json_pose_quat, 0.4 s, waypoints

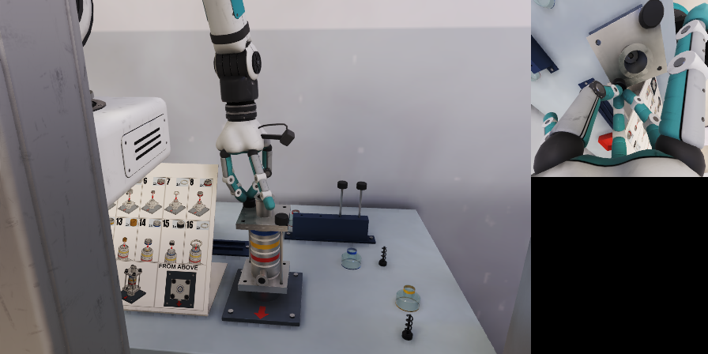R 415 -164 219, -5 -5 -100, -21 98 -4, 3, tips 0 -6 144, 108 -35 133, 7 10 148, -7 7 147, -113 -37 129. Base. Camera -326 -287 520, 94 11 -34, 11 -99 -1
{"arm": {"position": [0.415, -0.164, 0.219], "rotation": [0.030, 0.106, -0.994, 0.024], "gripper": 0.003, "thumb": [0.000, -0.006, 0.144], "index": [0.108, -0.035, 0.133], "middle": [0.007, 0.010, 0.148], "ring": [-0.007, 0.007, 0.147], "little": [-0.113, -0.037, 0.129]}, "base": [0.000, 0.000, 0.000]}

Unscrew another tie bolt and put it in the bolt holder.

{"arm": {"position": [0.414, -0.165, 0.214], "rotation": [0.037, 0.469, -0.882, 0.011], "gripper": 0.009, "thumb": [0.000, -0.019, 0.151], "index": [0.113, -0.036, 0.129], "middle": [0.007, 0.006, 0.146], "ring": [-0.001, 0.011, 0.146], "little": [-0.113, -0.036, 0.129]}}
